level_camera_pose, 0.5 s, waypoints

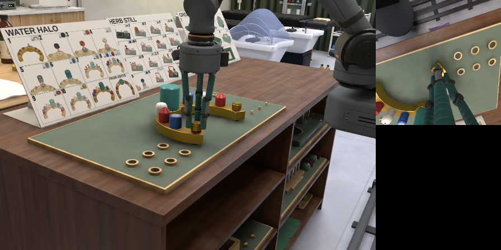R 37 352 966, 0 100 -1, -13 -1 -99, 26. Base. Camera 426, 1 35 94, 100 -4 0
R509588491500600499487499401026 B500500500

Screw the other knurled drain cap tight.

R509588492500600499482499402042
